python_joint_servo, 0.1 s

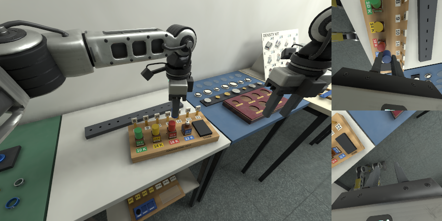R joints 127 66 -115 108 -74 94 39, 400 -322 1002, 0 0 -100, 0 -100 0, 40. L joints 101 1 -95 69 -78 90 153, 473 -49 961, 0 0 -100, 100 -7 0, 24. Torso joints 356. Base. Camera 126 -3 1240, 78 -3 -63, -4 -100 0
right.servo_j([2.214, 1.152, -2.014, 1.881, -1.292, 1.642, 0.678])
right.gripper.move(0.040)
left.servo_j([1.765, 0.019, -1.652, 1.197, -1.362, 1.575, 2.675])
left.gripper.move(0.024)
torso.move(0.356)
base.move(0.000, 0.000, 0.000)

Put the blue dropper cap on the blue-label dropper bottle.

right.servo_j([2.213, 1.150, -2.014, 1.881, -1.291, 1.642, 0.679])
left.servo_j([1.758, -0.092, -1.654, 1.082, -1.355, 1.566, 2.794])
left.gripper.move(0.020)
